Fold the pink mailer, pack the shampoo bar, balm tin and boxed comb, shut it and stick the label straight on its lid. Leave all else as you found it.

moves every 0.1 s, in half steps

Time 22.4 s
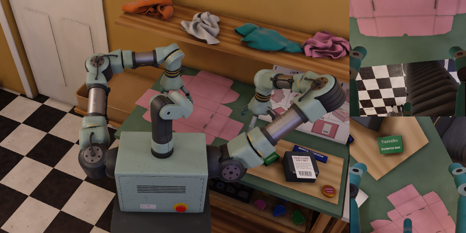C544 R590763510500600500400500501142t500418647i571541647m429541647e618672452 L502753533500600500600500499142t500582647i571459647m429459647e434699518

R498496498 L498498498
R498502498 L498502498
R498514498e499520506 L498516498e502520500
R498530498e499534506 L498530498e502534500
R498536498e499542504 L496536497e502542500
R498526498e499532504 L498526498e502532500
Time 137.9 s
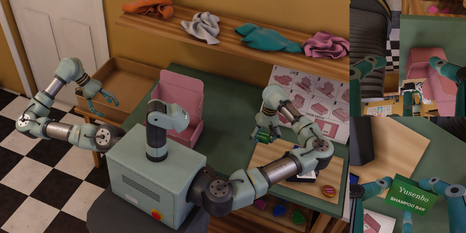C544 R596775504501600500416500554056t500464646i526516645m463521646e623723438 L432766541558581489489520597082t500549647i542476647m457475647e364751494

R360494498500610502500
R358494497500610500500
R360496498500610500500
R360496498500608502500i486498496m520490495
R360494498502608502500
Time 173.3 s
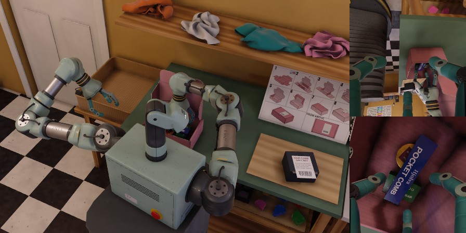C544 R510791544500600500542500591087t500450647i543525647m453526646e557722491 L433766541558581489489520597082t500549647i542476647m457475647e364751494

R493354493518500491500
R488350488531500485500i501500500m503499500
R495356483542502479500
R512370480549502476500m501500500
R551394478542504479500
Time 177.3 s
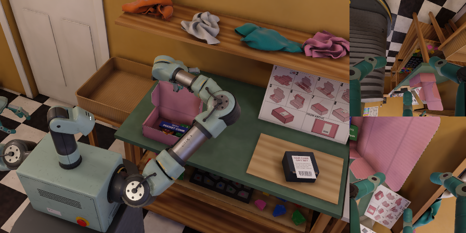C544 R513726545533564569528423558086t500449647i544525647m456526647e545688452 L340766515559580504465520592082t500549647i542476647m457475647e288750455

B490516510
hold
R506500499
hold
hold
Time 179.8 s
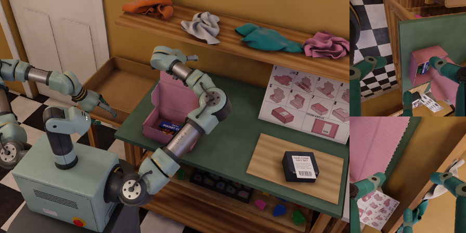C544 R514719558534558574524419553086t500449647i544525647m456526647e537690458 L435767529552584516492486599082t500549647i542476647m457475647e332701516

R511496520 L660502514529510499500
R510496522502500498500 L652508505540510495500
R509498520 L635518493555506489500e647542544
R509500520 L621524485568502482500e645574542
R509502520 L621524485581500476500e658598536
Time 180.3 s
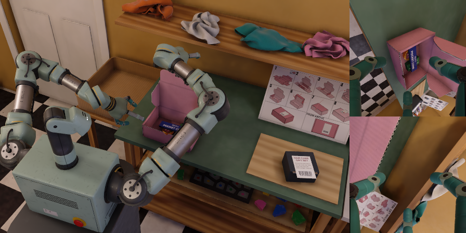C544 R517719563534558574524418552086t500449647i544525647m456526647e536692461 L464771530556572541496453588082t500549647i542476647m457475647e365703526

R508502522 L630518490593496470500
R510504522 L642512503599494469500
R510504522 L651508517601490469500
R510504522 L646502534592490474500
R508502524 L633502550573490480500e634584457
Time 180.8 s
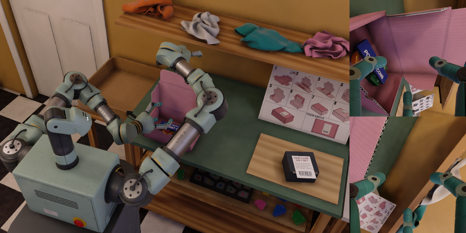C544 R519721568534558574524418552086t500449647i544525647m456526647e535694464 L494773535562520576481410540082t500549647i542476647m457475647e403726526

R505514517 L608500566549492486500e601544457
R499530506 L584498574
R490538486 L554496562
R484532467 L528496537504500499500
R476518453 L509496516
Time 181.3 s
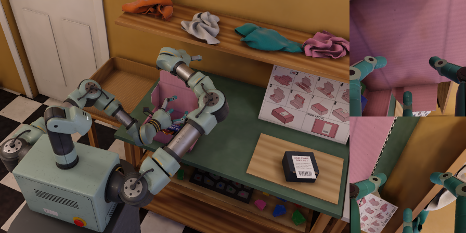C544 R519726567534557575524418552084t500452647i544525647m456526647e536697464 L509773547561505579476406524082t500549647i542476647m457475647e418731520

R473514444
R473516444t500495500 L498496502
R473518444t500494500
R475522449t500492500
R476526451t500491500
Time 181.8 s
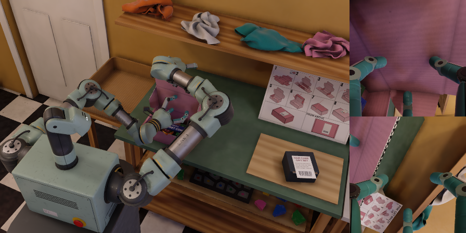C544 R514728557534557574524418552082t500455646i544525647m456526647e539694459 L509773547561505579476406524082t500549647i542476647m457475647e418731520

R476532453502498500500t500489500
R477536455504498499500t500488500
R482532466504498499500t500488500
Rt500489500
R495510493502498498500
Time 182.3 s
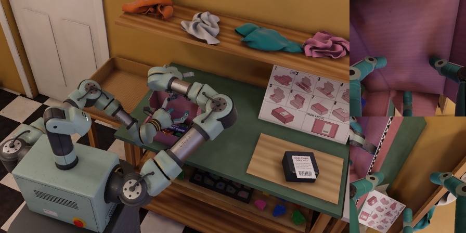C544 R510733549533556576523417551088t500446646i544525647m456526647e541695456 L509773547561504579476406524082t500549647i542476647m457475647e418731520

R496504497
Rt500496500
Rt500498500
Rt500499500
hold
Rt500500501 L496498501
Rt500500501 L494498501
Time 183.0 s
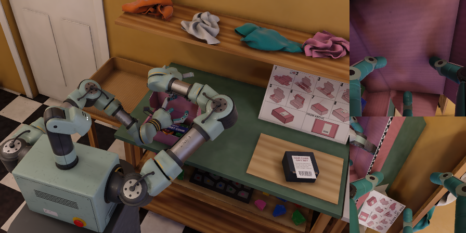C544 R510733548533556576523417551087t500447647i544525647m456526647e542695456 L509773547561505579476406524082t500549647i542476647m457475647e418731520

Rt500501500
L496498499
hold
hold
R495502495507496497500 L464500465
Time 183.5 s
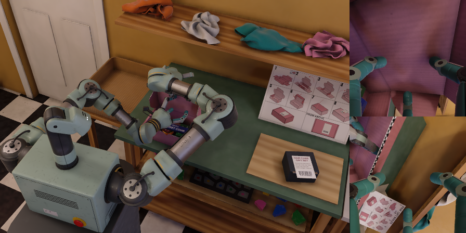C544 R510733548533556576522417551085t500449647i544525647m456526647e542695456 L508773547561505579476406524082t500549647i542476647m457475647e417731520

R493502493513492494500 L431504433e464522520
R490504488517490493500 L401504419496500501500e442526530
R490502488520488491500e520526489 L389500428487502502500e427518534
R490504488520488491500e520526489 L388494446468504507500e410484537
R490504486522486492500e522530488 L394488459447508511500e396440534
